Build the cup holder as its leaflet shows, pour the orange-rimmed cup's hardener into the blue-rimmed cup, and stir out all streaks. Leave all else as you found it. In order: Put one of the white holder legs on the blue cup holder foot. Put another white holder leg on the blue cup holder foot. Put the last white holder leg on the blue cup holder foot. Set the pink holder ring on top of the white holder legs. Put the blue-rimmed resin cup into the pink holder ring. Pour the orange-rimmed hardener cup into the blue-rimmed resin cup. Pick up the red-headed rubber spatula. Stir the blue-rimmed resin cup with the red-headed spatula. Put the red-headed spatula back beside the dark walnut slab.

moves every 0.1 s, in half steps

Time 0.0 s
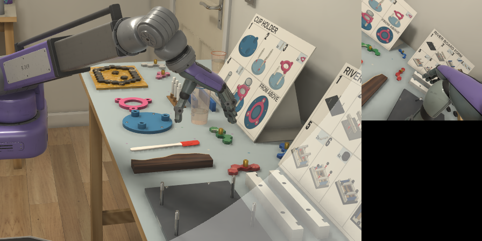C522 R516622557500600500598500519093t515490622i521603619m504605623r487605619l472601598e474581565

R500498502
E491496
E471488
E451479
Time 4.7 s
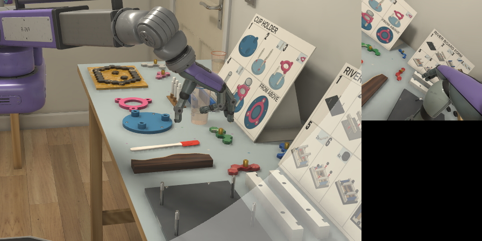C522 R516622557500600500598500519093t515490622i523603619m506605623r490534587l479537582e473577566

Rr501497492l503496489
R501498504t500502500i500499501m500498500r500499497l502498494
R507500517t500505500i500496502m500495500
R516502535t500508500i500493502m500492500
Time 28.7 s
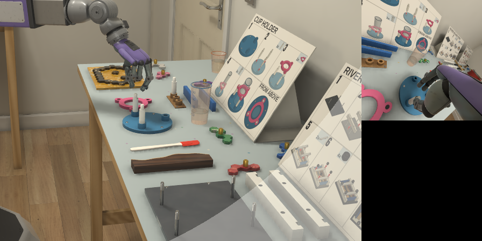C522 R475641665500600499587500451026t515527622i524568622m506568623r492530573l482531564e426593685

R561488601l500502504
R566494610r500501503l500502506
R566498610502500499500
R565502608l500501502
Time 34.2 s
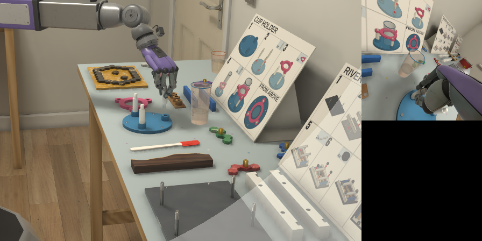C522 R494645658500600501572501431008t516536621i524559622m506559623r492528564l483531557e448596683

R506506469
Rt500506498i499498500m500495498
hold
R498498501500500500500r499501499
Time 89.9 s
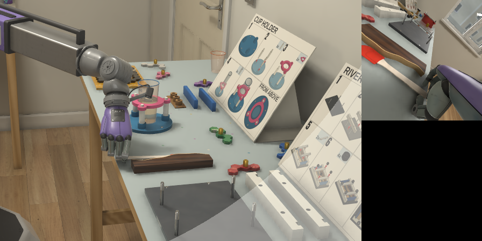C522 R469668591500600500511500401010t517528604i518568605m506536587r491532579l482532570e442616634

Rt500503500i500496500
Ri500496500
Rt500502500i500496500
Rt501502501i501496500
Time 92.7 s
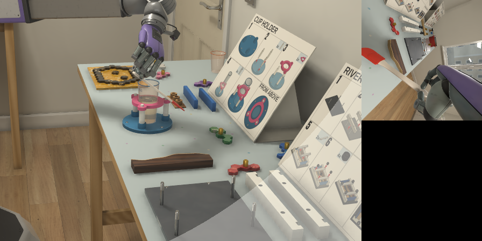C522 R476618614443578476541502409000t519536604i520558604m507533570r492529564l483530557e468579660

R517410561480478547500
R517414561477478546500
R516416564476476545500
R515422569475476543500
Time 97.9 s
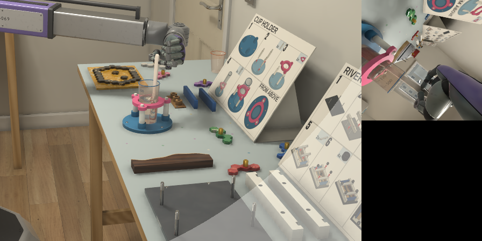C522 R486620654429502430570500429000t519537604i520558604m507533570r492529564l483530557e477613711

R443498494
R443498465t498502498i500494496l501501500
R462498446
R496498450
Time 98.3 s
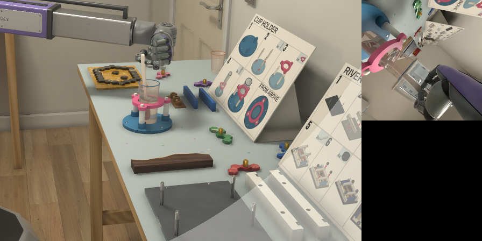C522 R476620649429502430570500429000t518536604i519557604m507533570r492529564l483531557e467613707

R532498471
R552498504
R555498534
R532498551
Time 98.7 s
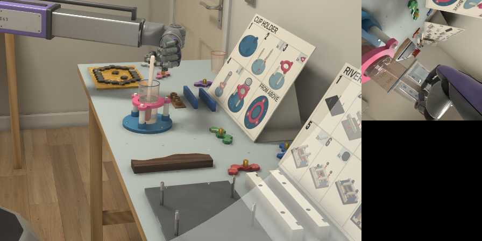C522 R485620648429502430570500429000t517536604i519558604m507533570r492529564l483531556e476613707

R499498548
R465498528
R441498495
R443498465
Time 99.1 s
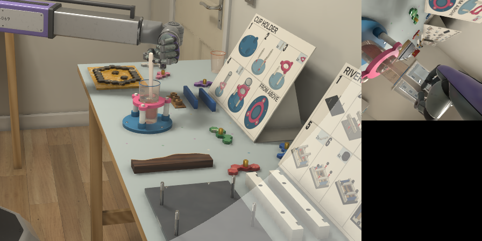C522 R481620654429502430570500429000t518536604i519557604m507533570r492529564l483531556e471613711

R464498445
R498498449
R532498471
R552498504
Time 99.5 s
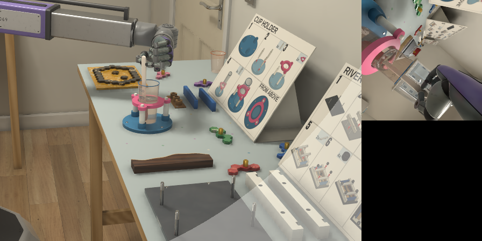C522 R479620646429502430570500429000t517536604i519558604m507533570r492529564l483531556e470613704

R553498535
R532498551
R500498550
R465498528
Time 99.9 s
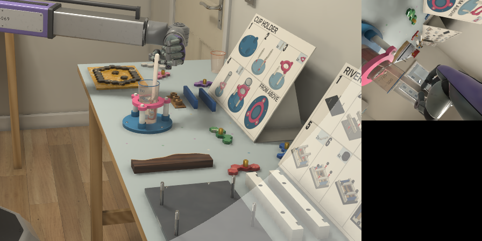C522 R486620654429502430570500429000t517536604i519557604m507533570r492529564l483531556e477613711

R441498495
R443498465
R462498446
R498498449
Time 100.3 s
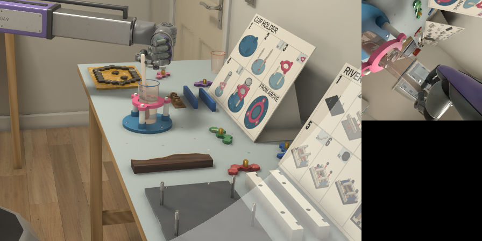C522 R476620649429502430570500429000t518536604i519557604m507533570r492529564l483531556e467613707

R531498470
R551498502
R553498535
R532498551
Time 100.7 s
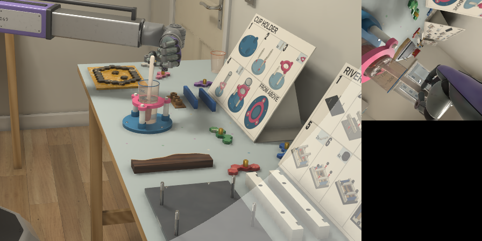C522 R485620648429502430570500429000t517536605i519558604m507533570r492529564l483531556e476613706

R500498550
R465498528
R441498495
R443498465
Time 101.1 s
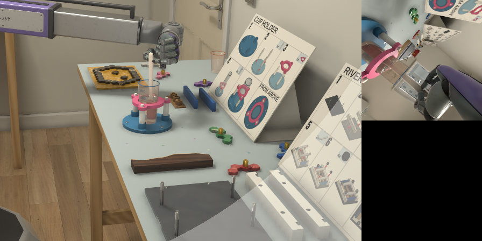C522 R482620655429502430570500429000t518536604i519557604m507533570r492529564l483531556e471613711

R464498445
R498498449
R532498471
R552498504
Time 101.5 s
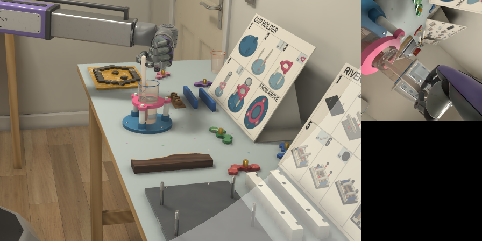C522 R479620646429502430570500429000t517536604i519558604m507533570r492529564l483531556e470613704

R555498534
R532498551
R498498551
R465498528
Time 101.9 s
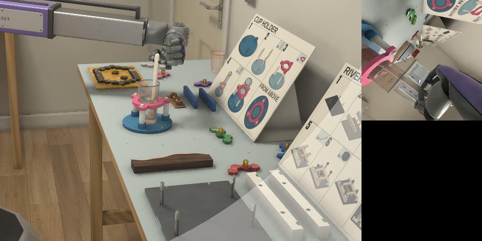C522 R486620654429502430570500429000t517536604i519557604m507533570r492529564l483531556e476613711

R443498494
R449498468
R475498457
R498498462
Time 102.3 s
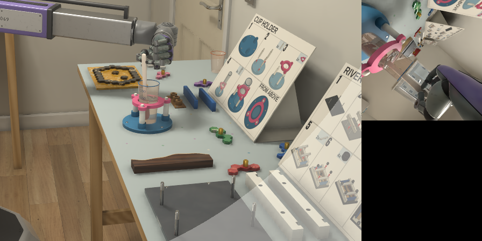C522 R478620651429502430570500429000t518536604i519557604m507533570r492529564l483531556e468613708

hold
hold
hold
hold
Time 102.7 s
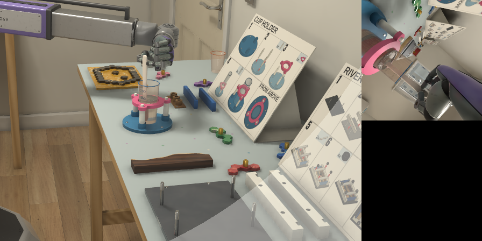C522 R478620648429502430570500429000t518536604i519557604m507533570r492529564l483531556e469613706

hold
R499498498
hold
hold
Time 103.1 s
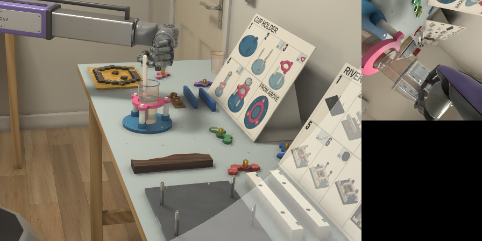C522 R478620648429502430570500429000t518536604i519557604m507533570r492529564l483531556e469613706

hold
hold
R513498491
R530498488
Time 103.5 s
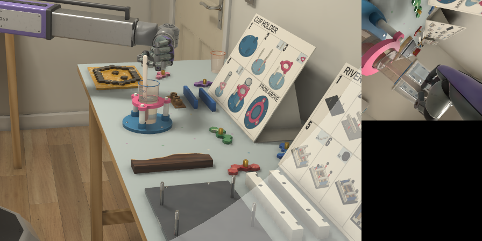C522 R479620647429502430570500429000t517536604i519557604m507533570r492529564l483531556e470613705

R542498511
R540498540
R514498552
R484498543
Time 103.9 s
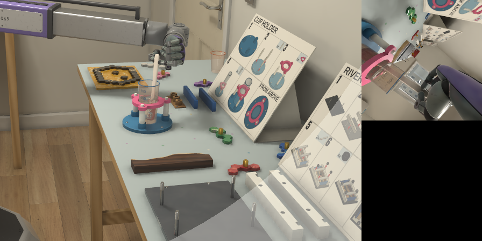C522 R486620653429502430570500429000t517536605i519557604m507533570r492529564l483531556e477613710

R451498510
R439498480
R452498453
R479498443
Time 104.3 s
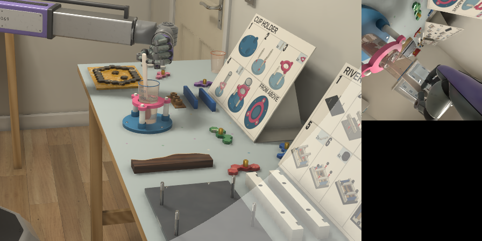C522 R478620652429502430570500429000t518536604i519557604m507533570r492529564l483531556e468613709

R514498458
R543498486
R554498521
R548498547t500503497i501495497
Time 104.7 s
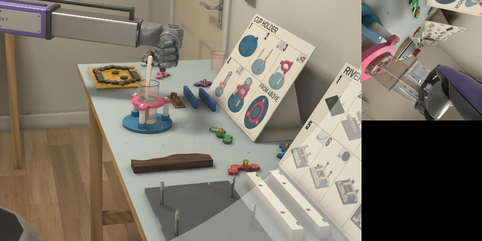C522 R483620647429502430570500429000t517536605i519558604m507533570r492529564l483531556e474613705

R517498552
R481498542
R451498510
R439498480
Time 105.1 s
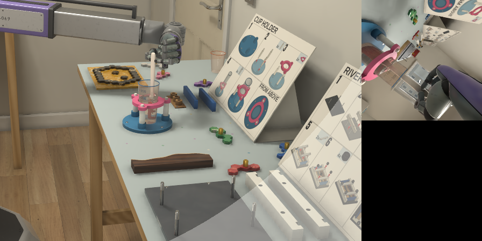C522 R482620655429502430570500429000t518537604i519558604m507533570r492529564l483531556e473613712

R452498453
R479498443
R514498458
R544498485
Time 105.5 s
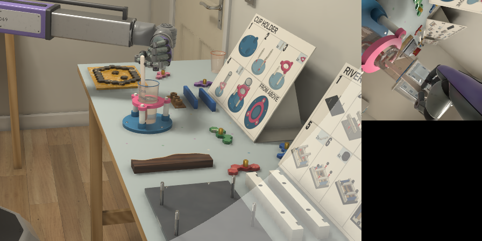C522 R478620646429502430570500429000t517537604i519558604m507533570r492529564l483531556e469613704

R554498521
R547498545
R517498552
R481498542
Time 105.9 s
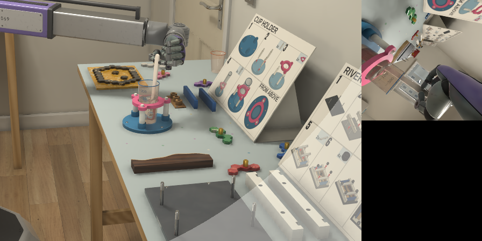C522 R486620653429502430570500429000t517537604i519558604m507533570r492529564l483531556e477613710

R451498510
R439498480
R452498453
R477498444
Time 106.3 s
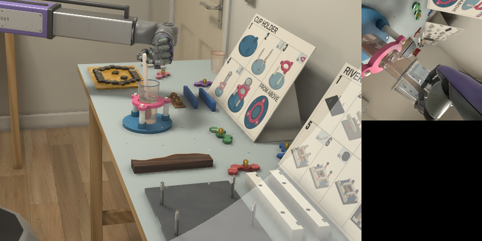C522 R477620651429502430570500429000t518537604i519558604m507533570r492529564l483531556e468613709

R514498458
R544498485
R554498521
R547498545
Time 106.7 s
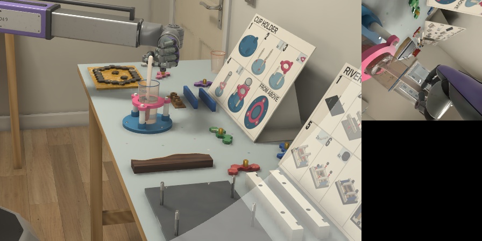C522 R482620646429502430570500429000t517537604i519558604m507533570r492529564l483531556e474613705

R516498551
R481498542
R451498510
R439498480
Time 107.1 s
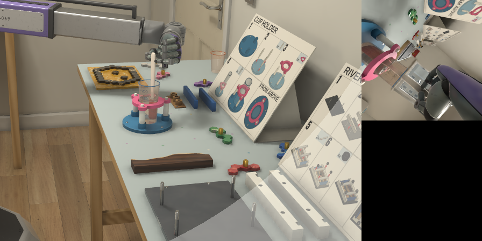C522 R482620655429502430570500429000t518537604i519558604m507533570r492529564l483531556e473613712

R452498453
R477498444
R515498460
R544498485
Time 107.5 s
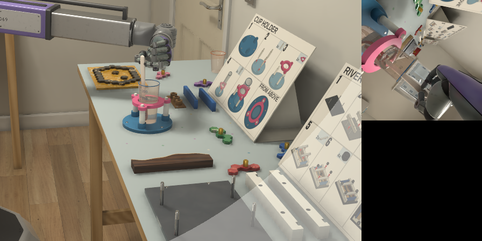C522 R478620646429502430570500429000t517537604i519558604m507533570r492529564l483531556e469613704

R554498521
R547498545
R517498552
R482498543
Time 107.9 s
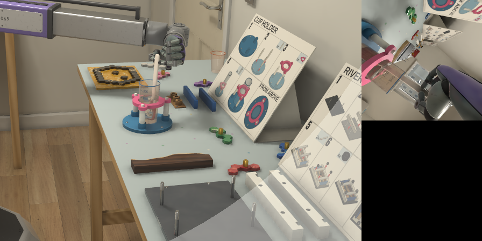C522 R486620651429502430570500429000t517537604i519558604m507533570r492529564l483531556e477613710

R451498510
R439498480
R452498453
R477498444
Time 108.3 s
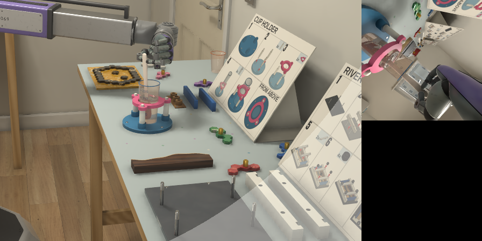C522 R477620651429502430570500429000t518537604i519558604m507533570r492529564l483531556e468613709

R514498458
R544498485
R556498520
R547498545
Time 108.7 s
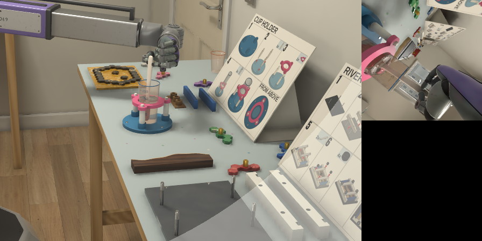C522 R483620647429502430570500429000t517537604i519558604m507533570r492529564l483531556e475613705

R514498552
R482498543
R451498510
R439498480
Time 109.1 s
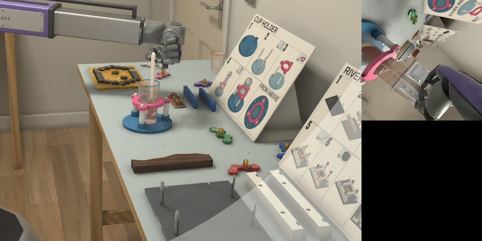C522 R482620655429502430570500429000t518537604i519558604m507533570r492529564l483531556e473613712

R452498453
R479498443
R515500460
R544498485
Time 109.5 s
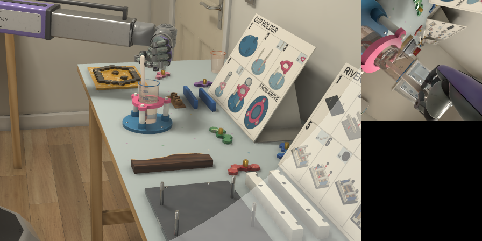C522 R478620646429502430570500429000t517537604i519558604m507533570r492529564l483531556e469613704

R554498521
R547498545
R515498553
R481498542
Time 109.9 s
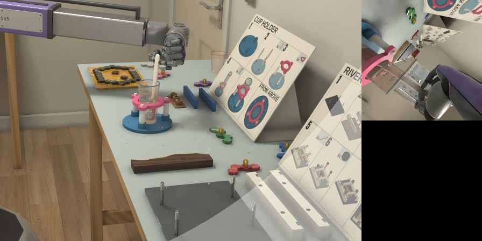C522 R486620651429502430570500429000t517537604i519558604m507533570r492529564l483531556e477613710

R451498510
R439498480
R452498453
R477498444
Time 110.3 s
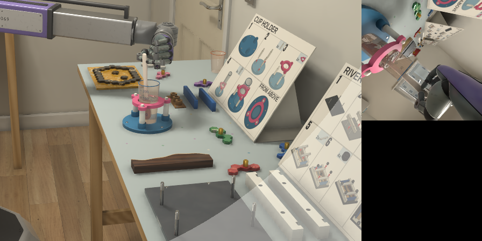C522 R477620651429502430570500429000t518537604i519558604m507533570r492529564l483531556e468613709

R514498458
R544498485
R556498520
R547498545
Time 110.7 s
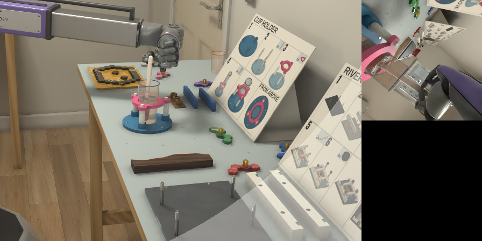C522 R484620647429502430570500429000t516537604i519558604m507533570r492529564l483531556e475613705

R515498553
R482498543
R451498510
R439498480
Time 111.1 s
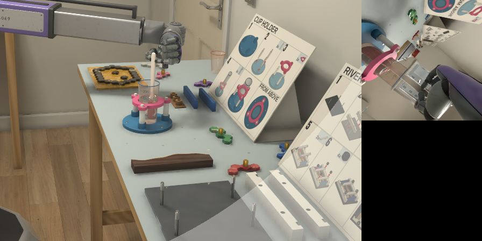C522 R482620655429502430570500429000t517537604i519558604m507533570r492529564l483531556e473613712

R460498460
R489498458
R505498470
R502498487
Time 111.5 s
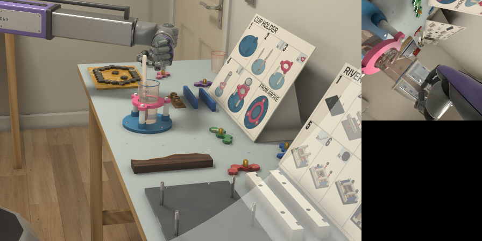C522 R478620648429502430570500429000t517537604i519558604m507533570r492529564l483531556e469613706

hold
hold
R514498492
R530498488
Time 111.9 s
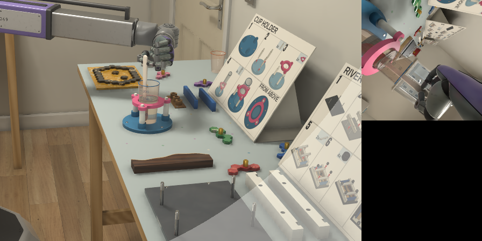C522 R479620647429502430570500429000t517537604i519558604m507533570r492529564l483531556e470613706

R544498510
R541498539
R517498552
R481498542
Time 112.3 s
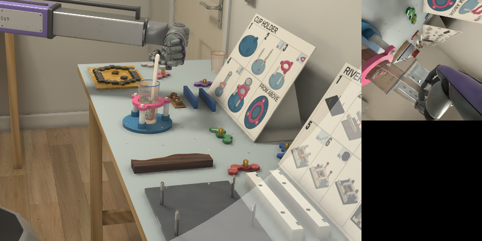C522 R486620653429502430570500429000t517537604i519558604m507533570r492529564l483531556e477613710

R451498510
R438498481
R452498453
R477498444
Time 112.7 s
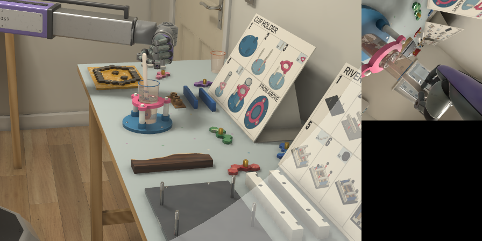C522 R477620651429502430570500429000t517537604i519558604m507533570r492529564l483531556e468613708

R515498460
R544498485
R556498520
R547498545
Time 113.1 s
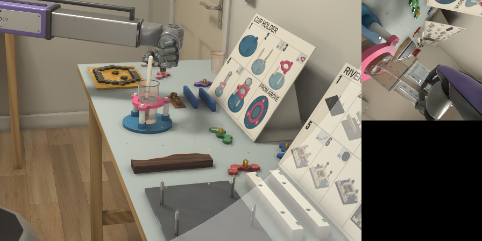C522 R483620647429502430570500429000t516537604i519558604m507533570r492529564l483531556e474613705

R515498553
R481498542
R451498510
R439498480
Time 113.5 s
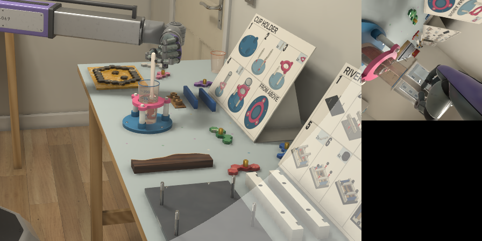C522 R484620655429502430570500429000t517537604i519558604m507533570r492529564l483531556e473613712

R452498453
R479498443
R514498458
R543498486
